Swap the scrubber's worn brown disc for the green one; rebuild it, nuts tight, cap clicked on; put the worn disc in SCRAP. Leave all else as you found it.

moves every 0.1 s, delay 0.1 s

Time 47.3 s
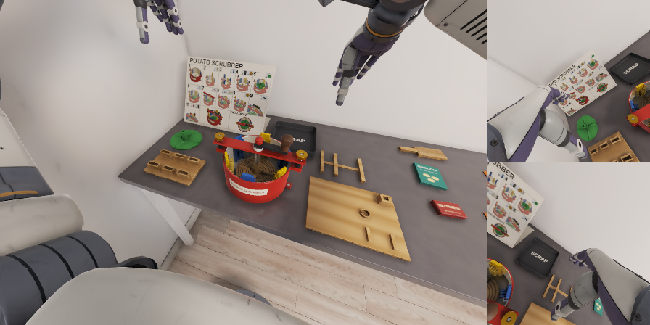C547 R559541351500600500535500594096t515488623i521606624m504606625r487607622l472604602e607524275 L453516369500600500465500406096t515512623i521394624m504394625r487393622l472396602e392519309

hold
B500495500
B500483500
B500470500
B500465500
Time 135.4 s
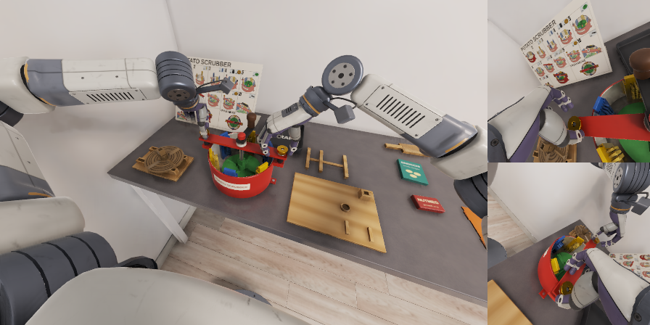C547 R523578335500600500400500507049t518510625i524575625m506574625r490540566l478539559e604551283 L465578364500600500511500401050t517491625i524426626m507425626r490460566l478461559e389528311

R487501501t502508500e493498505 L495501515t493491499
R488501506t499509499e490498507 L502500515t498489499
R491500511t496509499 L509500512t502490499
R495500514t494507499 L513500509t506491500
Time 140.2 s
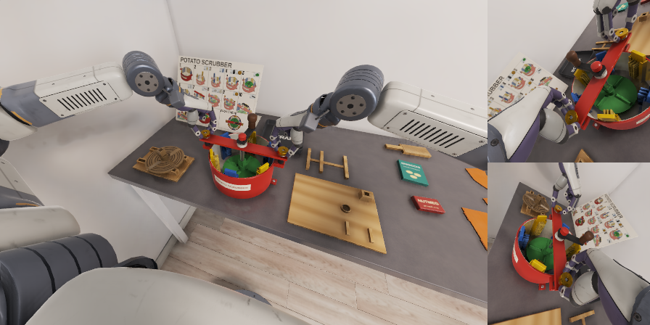C547 R529579337500600500439500579023t516527624i524566625m507565624r490542556l478541551e613542274 L468579359500600500425501434023t520473624i523433625m505436624r490457556l478458551e379539302

R500500499500530500500 Lt500504500i499496500m500496500
R500500499500530500500 L501500499t498507500i500494500m500493500r500501502l500501501
R500500499500530500500e486485509 Lt496506500i501494500m501492501r500502506l501503503
R500500500500530500500 Lt496503500i501498500m501496501r500501504l501502505
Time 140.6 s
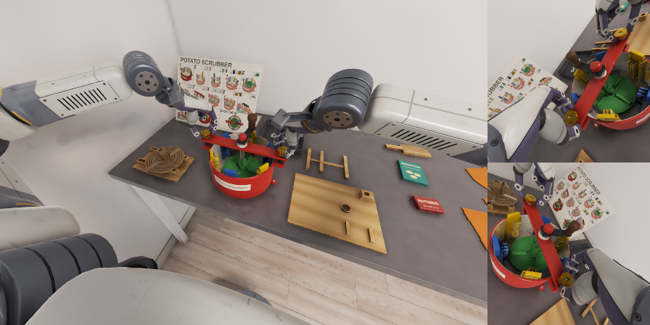C547 R529579337500600500474500597023t516527624i524566625m507565624r490542556l478541551e611538276 L468579359500600500425500434035t520479624i522428625m505430624r490458557l478459551e379539302

R500500500500530500500 Lr500503504l500501503
R500500500500530500500 Lt498499500r500501505l500500502
R500500500500530500500 Ll500499503
R500500500500530500500e476488513
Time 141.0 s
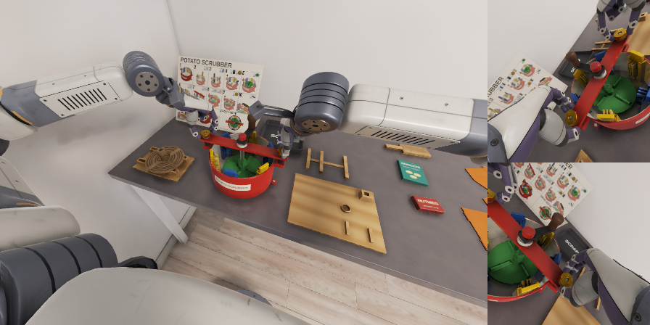C547 R529579337500600501519499598023t516527624i524566625m507565624r490542556l478541551e602532282 L468579359500600500425500434038t516480624i523427625m506427625r490460564l478461556e379539302

R500500500499530500500 Lr500500502l500500503
R500500500499530500500
R500500500500528500500
R500500500500518500500
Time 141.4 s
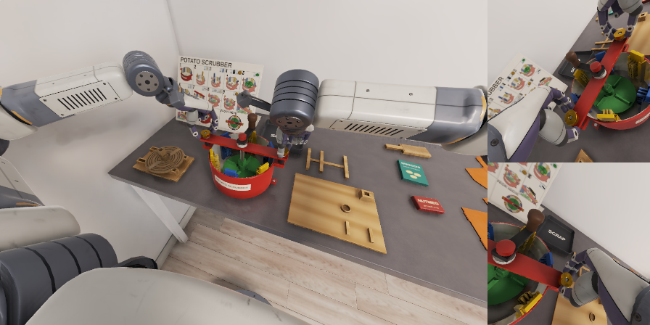C547 R529579337500600500552500585023t516527624i524566625m507565624r490542556l478541551e595529286 L468578359500600500425500434038t515480624i523427625m506427625r490460566l478460559e379539302

R500500500500508500500
Ll501500501
hold
hold
Rt502518494i499491497m499491496
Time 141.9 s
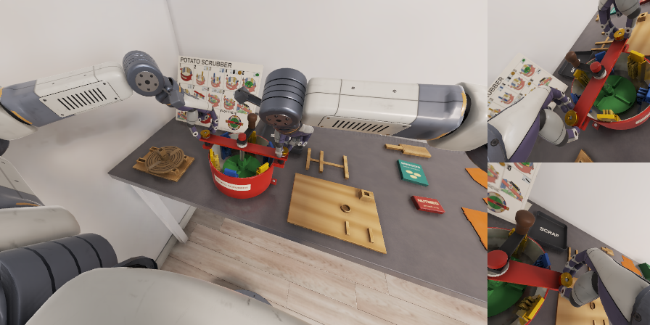C547 R529579337500600500562500579023t516527624i524566625m507565624r490542556l478541551e591529288 L468578359500600500425501434038t515480624i523427625m506427625r490460566l479461560e379539302

Rt501500500i500499500m500499500
Rt500498500i500502500m500502500
Rt500496500i500504500m500504500
Rt500493500i500508500m500508500r500499502l500499502
Rt499494500i500507500m500508500r500497503l500499504
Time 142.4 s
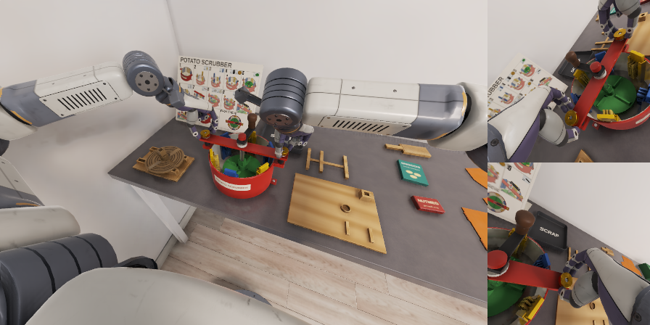C547 R529579337500600500562500579033t516522624i524571625m506570625r490542557l478541552e591529288 L468578359500600500425500434038t515480624i523427625m506427625r490460566l479461560e379539302

Rt499497500i500503500m500504500r500499506l500499503
Rt499500500l501499505
R500501500500488500500t500506500i499498500m500499500r500500506l501499505
R500501500500466500500t501516497i499493499m500494499r500500502l501499502e526504486
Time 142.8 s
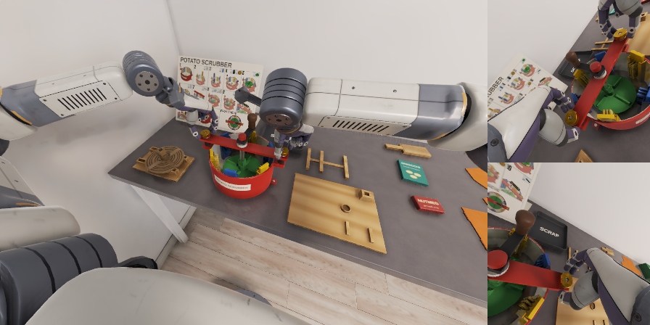C547 R529579337500600500561500579039t515519624i524574625m506574625r490540562l478540556e591529288 L468578359500600500425500434038t515480624i523427625m506427625r490460566l479461560e379539302

R501500500500449500500t500506499i499498500m500498500r500500503l500500502
R502499500500441500500t501515497i499492499m500493499r500501499l500500499
R502499501500440500500t499494501i500502501m500502501r500500502l500500501e541520474
R501500501500443501500t498493502i501502501
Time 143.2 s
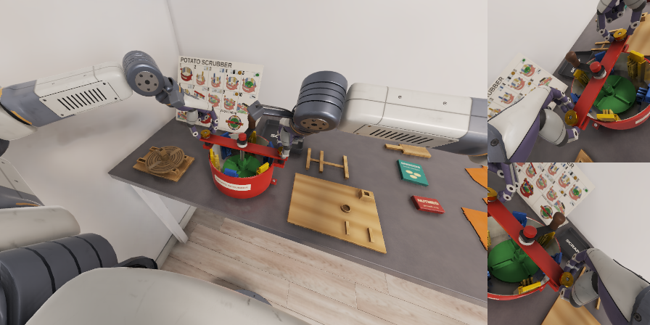C547 R529579337501600499499501600026t517528623i523569625m506569624r490541564l479539558e604533281 L468578359500600500425501434038t515480624i523427625m506427625r490460566l479461560e379539302

R500500501500445501500t498491501i501503500
R500500501500446501500t499496501
R501499501501446501500t500500499
R501499502501446501500t500502500
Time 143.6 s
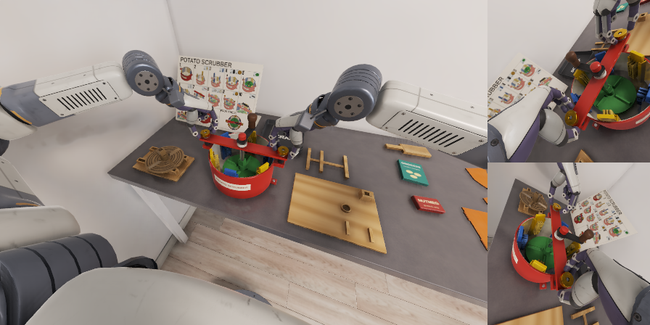C547 R529579337501600499432501573037t515520625i524572625m506572625r490540566l479539559e613541275 L468578359500600500425501434038t515480624i523427625m506427625r490460566l479461560e379539302

R500500501500446501500e483532518
R499501501500443500500
R499501501500441500500t500504500i500497500m500497500
R499500501500440500500t500512500i500489500m500488500
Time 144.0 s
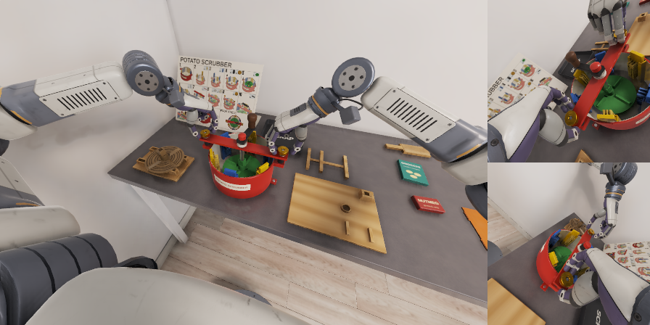C547 R529579338500600500400500499035t515522625i524572625m506572625r490540566l479539559e604553283 L468578359500600500425500434038t515480624i523427625m506427625r490460566l479461560e379539302

R499500500500441500500i500489500
R499500500500457500500t500503499i499500500m500500499
R500500500500479500500t501516495i498496498m499496497r500500498l500500499e483493509
Rt503531487i498490496m499490494r500500497l501500497
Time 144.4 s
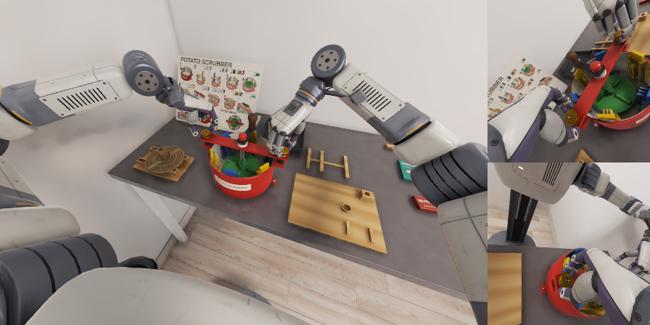C547 R529578337499600500416499445027t515525625i524568626m506567625r490540566l479539559e592553291 L468578359500600500425500434038t515480624i523427625m506427625r490460566l479461560e379539302

Rt504538483i498483494m499485493
Rt503535484m500484493r500500497l501501497
R499499499500505499500t503536484i497480494m500482493r500500497l501501498
R500499499500516499500r500500497l500500498
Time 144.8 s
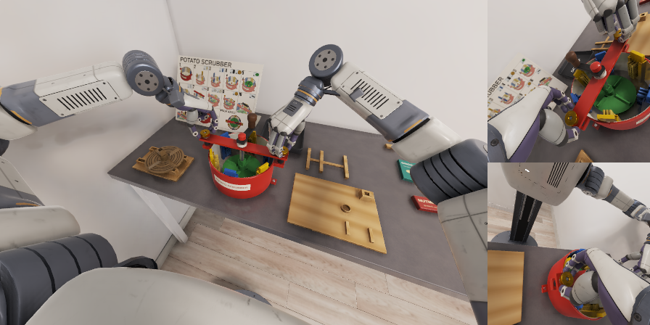C547 R529579338499600500417499444023t516529624i524568625m506567624r490540562l479540556e591552291 L468578359500600500425500434038t515480624i523427625m506427625r490460566l479461560e379539302

R500499499501526499500r500500497l500500498
R500500499501532500500t504536484i498482494m499483493l500500498
R500500500500533500500t503528489i499487496m500487495r500501497l500501498
R500499500500532500500t503527490l500501498
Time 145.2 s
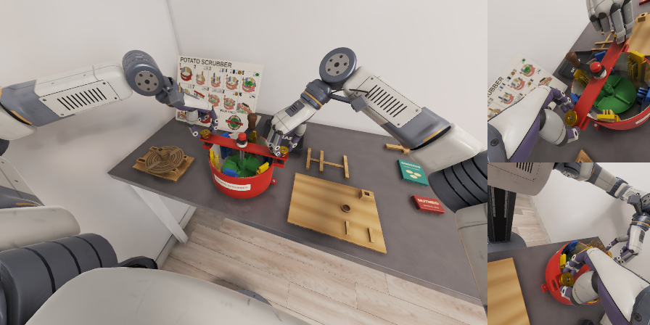C547 R529579337500600500403500475023t514529624i524567625m506567625r491540559l479540553e598553288 L468578359500600500425501434038t515480624i523427625m506427625r490460566l479461560e378539302

R499499500500529500500t504527490e521497485
R500499500501522500500r499501498l500501499
R500500500500515501500
R500500500500512500500
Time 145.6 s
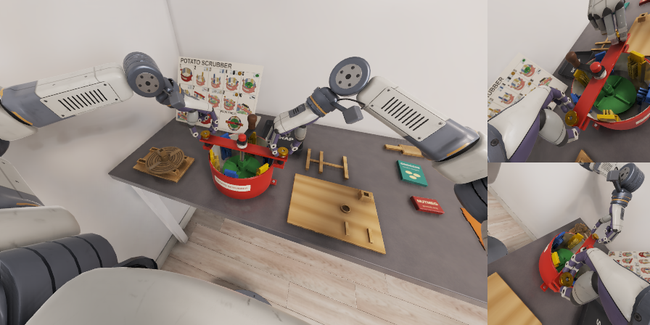C547 R529580337500600500400500509023t513528624i525567625m507567625r490541557l478541551e606554282 L468579359500600500425501434038t515480624i523427625m506427625r490460566l479461560e378539302

R500499500500511500500t505527490r500502499
R500499500500511500500
R500500500500513500500
R500500500500521500500e510490491
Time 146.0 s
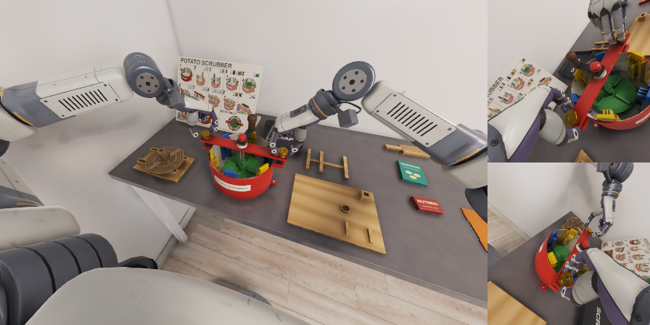C547 R529579337500600500403500525023t514528624i525567625m507567625r490543556l478542551e608554280 L468579359500600500425500434038t515480624i523427625m506427625r490460566l479461560e379539302

R500499500500528499500
R500499500500532500500
R500500500500532500500
R500499500501532500500
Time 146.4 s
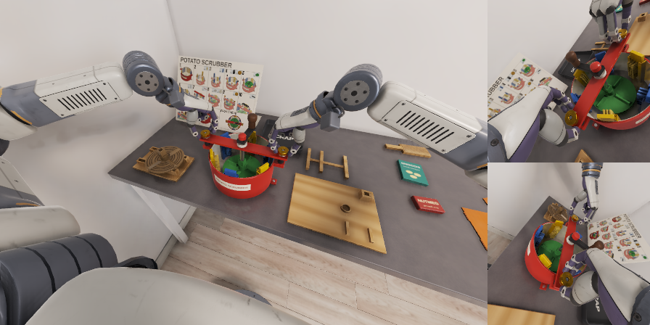C547 R529579337500600500421500562023t514528624i525567625m507567625r490543556l478542551e613548276 L468578359500600500425501434038t515480624i523427625m506427625r490460566l479461560e379539302

R500500500500533500500
R500499500500533500500
R500499500500533500500
R500500500500532500500e489483507
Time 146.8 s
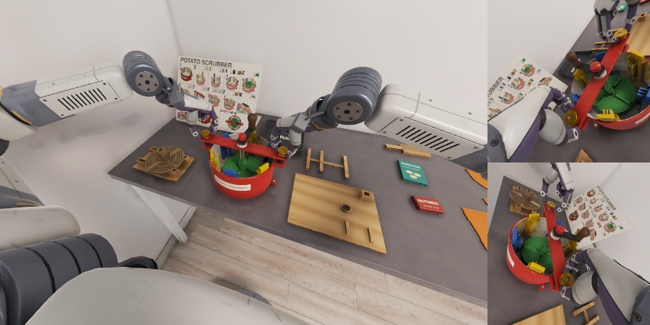C547 R529579337500600500450500587023t514528624i525567625m507567625r490543556l478542551e613544275 L468578359500600500425501434038t515480624i523427625m506427625r490460566l479461560e379539302

R500499500500533500500
R500499501500533500500
R500499501500533500500
R500500501500533500500t506531488i497486495m499485494
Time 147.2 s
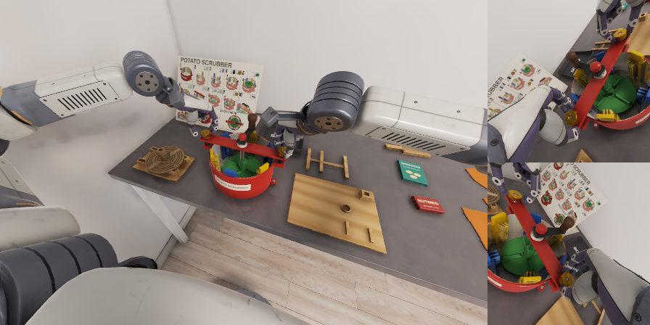C547 R529579337500600500497500600023t513528624i525566625m507567625r490543556l478542551e607537280 L468579359500600500425500434038t515480624i523427625m506427625r490460566l479461560e379539302

R500499501500530500500t507535485i497484494m498484493
R501499501500523500500t509538483i496482494m498482492e483491510
R501499501499516500500
R501499501499512500500
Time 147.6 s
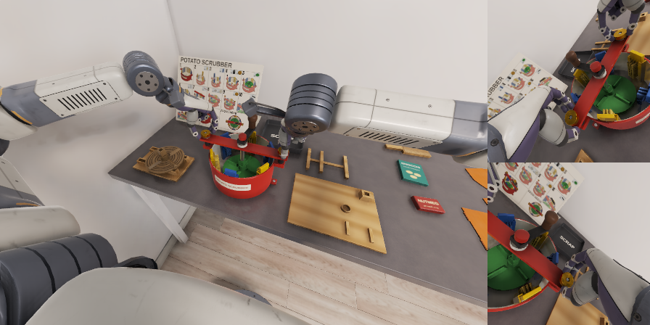C547 R528579337500600501526499596023t512528624i524566625m505567625r490543556l478542551e601535283 L468579359500600500425500434038t515480624i523427625m506427625r490460566l479461560e379539302

R501500500500499500500
hold
hold
hold
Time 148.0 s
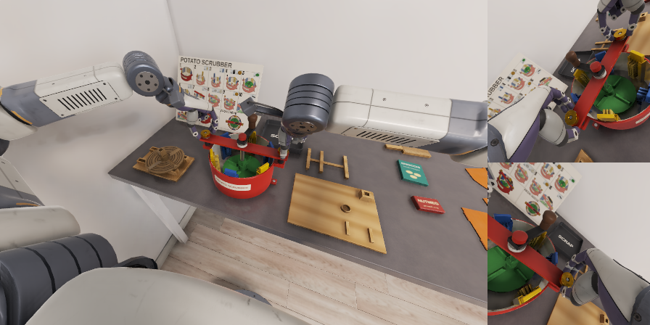C547 R528579337500600501527499596023t513528624i523566625m505566625r490543556l478542551e600534284 L468578359500600500425500434038t515480624i523427625m506427625r490460566l479461560e379539302

hold
R501500500500505500500
R501500500500510500500
R500500500500512500500
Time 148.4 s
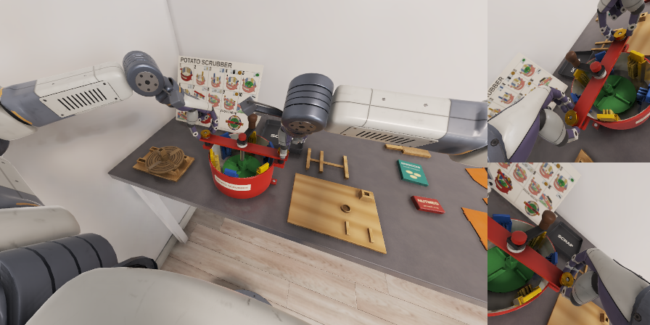C547 R528579337500600501530499595023t513528624i523566625m505566625r490543556l478542551e600534284 L468579359500600500425501434038t515480624i523427625m506427625r490460566l479461560e379539302

R501500500500511500500
R501500500500507500500
R501500500500504500500
Rt511538482
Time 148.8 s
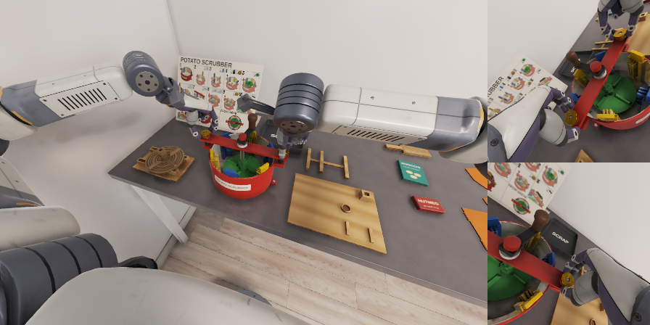C547 R528579337500600501541499591023t512528624i523566625m505566625r490543556l478542551e597534286 L468579359500600500425501434038t515480624i523427625m506427625r490460566l479461560e379539302

hold
hold
Rt506520494i499491497m500491497
Rt499500500i500499500m500499500
Rt500498500i500502500m500502500
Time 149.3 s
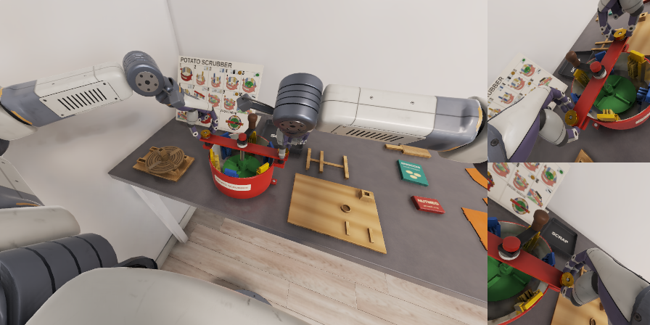C547 R528579337500600501542499591024t512528624i524567625m505567625r490543556l478542551e597534286 L468579359500600500425501434038t515480624i523427625m506427625r490460566l479461560e379539302

Rt500496500i499504500m500504500
Rt502493500i499507500m500507500r500499502l500499502
Rt503493500i500507500m501505500r500497503l500499504
Rt503496500i500502500m501502500r500499505l500499503
